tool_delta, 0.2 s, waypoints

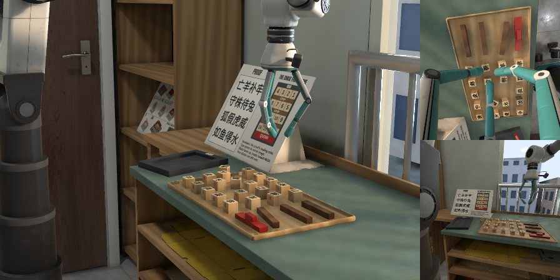R 153 300 1421, -1 100 -1, -98 -1 17, 22, tips 0 -20 197, 14 8 195, -14 8 195. Base. Camera 1267, 0 22 98, 100 0 0

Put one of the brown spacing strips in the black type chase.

R501483525501499484508t500492503i510506504m490506504 B500500500
